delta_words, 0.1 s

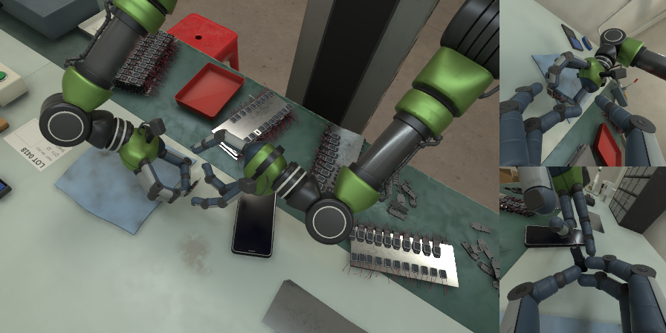R -67 567 302, 74 38 -56, -41 -40 -82, 0, tips 0 -11 130, 12 11 132, -12 0 128. L -43 511 332, -92 31 24, -7 -73 68, 46, tips 0 26 145, 12 -66 146, -12 -7 133. Camera 621, 7 84 54, 100 -9 0

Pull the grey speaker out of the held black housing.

R right 0t500507496i500490495m500500500 L close 1t500505500i500500500m500512497
